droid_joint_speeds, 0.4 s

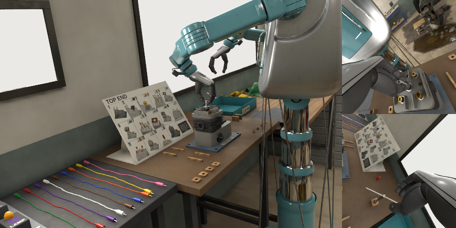R joints 15 62 -22 131 48 -69 28, 389 -271 273, 0 0 -100, 94 34 0, 29, tips 15 25 124, 21 69 125, 4 69 126. L joints 75 21 -97 78 111 -91 -118, 357 110 196, 0 -1 -100, 99 12 -1, 1, tips 16 -37 124, 24 -54 126, 6 -52 124. Torso joints 509. Base. Camera -13 1304 498, 40 -88 -26, -92 -39 -10

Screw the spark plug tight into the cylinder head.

[0.00, 0.00, 0.00, 0.00, 0.00, 0.00, 0.00, 0.70, 0.000, 0.000, 0.000, 0.000, 0.000, 0.000, 0.000, 0.000, 0.000, 0.07, -0.16, -0.11, -0.05, -0.08, -0.19, -0.43, 1.00, -0.002, 0.007, 0.002, 0.001, -0.006, 0.002, 0.000, -0.003, 0.001, -0.001, 0.000, 0.000, 0.000]
